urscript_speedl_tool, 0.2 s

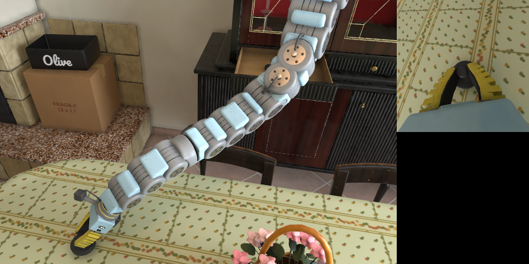R -331 760 495, -66 73 -15, -22 1 98, 19. Base. Camera 810, 0 61 80, 100 -1 0

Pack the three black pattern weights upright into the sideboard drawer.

speedl(in_tool([0.083, -0.002, -0.091, 0.00, 0.00, 0.00]), a=5)
rq_move(244)
set_base([0.000, 0.000, 0.00])
